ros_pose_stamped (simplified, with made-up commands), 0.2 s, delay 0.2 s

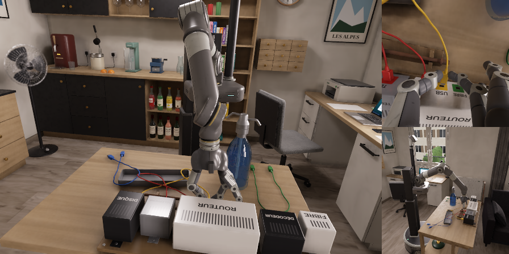R 668 -156 865, 7 4 -100, 19 98 5, 10, tips 0 -17 174, 30 96 176, 0 16 176, -30 95 176. Base. Camera 1277 -367 1354, -91 21 -36, 21 98 4
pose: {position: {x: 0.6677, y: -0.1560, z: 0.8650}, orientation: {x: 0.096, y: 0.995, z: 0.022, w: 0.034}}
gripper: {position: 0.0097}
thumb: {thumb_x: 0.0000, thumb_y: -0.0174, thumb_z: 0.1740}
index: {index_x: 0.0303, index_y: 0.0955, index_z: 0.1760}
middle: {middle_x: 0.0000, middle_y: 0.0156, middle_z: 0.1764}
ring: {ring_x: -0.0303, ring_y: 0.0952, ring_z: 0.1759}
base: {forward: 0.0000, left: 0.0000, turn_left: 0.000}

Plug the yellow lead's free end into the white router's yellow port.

pose: {position: {x: 0.6808, y: -0.1601, z: 0.8542}, orientation: {x: 0.096, y: 0.995, z: 0.022, w: 0.034}}
gripper: {position: 0.0000}
thumb: {thumb_x: 0.0000, thumb_y: 0.0192, thumb_z: 0.1522}
index: {index_x: 0.0303, index_y: 0.0954, index_z: 0.1758}
middle: {middle_x: 0.0000, middle_y: -0.0381, middle_z: 0.1362}
ring: {ring_x: -0.0303, ring_y: 0.0945, ring_z: 0.1765}
base: {forward: 0.0002, left: 0.0000, turn_left: 0.000}
